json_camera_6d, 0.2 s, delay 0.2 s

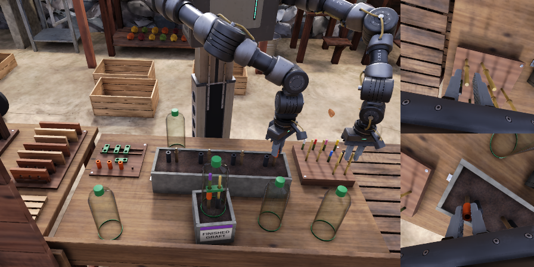R 274 63 1092, -2 78 63, -74 41 -53, 15. L 563 87 1138, -2 78 63, -100 -4 2, 23. Base. Camera 1689, 2 -77 -63
{"right": {"position": [0.274, 0.063, 1.092], "rotation": [0.671, 0.478, -0.567, -0.742, 0.410, -0.531], "gripper": 0.015}, "left": {"position": [0.563, 0.087, 1.138], "rotation": [-0.039, 0.630, -0.775, -0.999, -0.039, 0.019], "gripper": 0.023}, "base": [0.000, 0.000, 0.000]}

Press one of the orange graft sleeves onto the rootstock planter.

{"right": {"position": [0.274, 0.063, 1.091], "rotation": [0.670, 0.483, -0.564, -0.742, 0.411, -0.529], "gripper": 0.000}, "left": {"position": [0.564, 0.089, 1.136], "rotation": [-0.039, 0.631, -0.775, -0.999, -0.039, 0.018], "gripper": 0.023}, "base": [0.000, 0.000, 0.000]}
